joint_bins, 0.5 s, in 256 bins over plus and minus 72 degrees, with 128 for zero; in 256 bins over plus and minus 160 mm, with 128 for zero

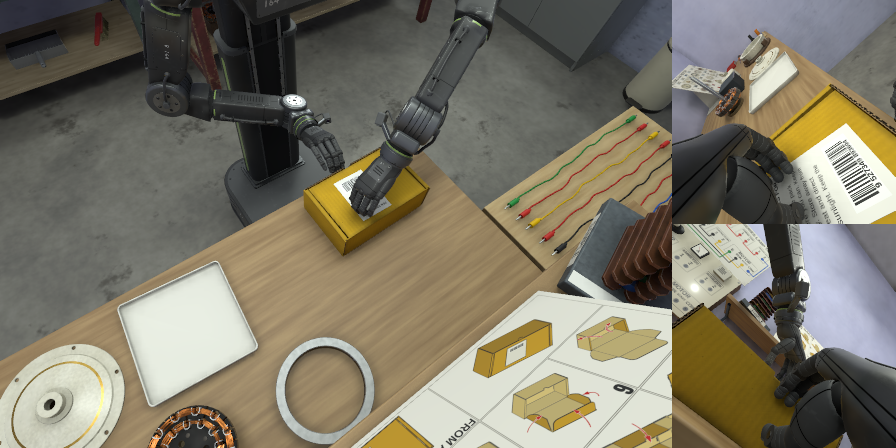R joints -10 22 -56 106 82 65 -78, 388 -64 47, 86 -7 -50, 50 -4 87, 26, tips 13 20 104, 17 59 106, 3 59 105, -10 59 102, -23 61 92. L joints 88 12 -115 79 109 -28 -28, 516 -82 89, 5 0 -100, -13 99 -1, 27, tips 10 -20 104, 18 -59 105, 3 -60 105, -10 -60 102, -23 -62 92. Torso joints 752. Base. Camera 812 -419 778, -36 32 -88, 57 82 6

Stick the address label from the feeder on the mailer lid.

128 128 128 128 128 128 128 84 128 128 128 128 128 128 128 128 128 128 128 128 128 128 128 134 130 120 146 106 137 158 89 130 128 128 128 128 128 128 128 128 128 128 128 128 128 128 128 128 128 128
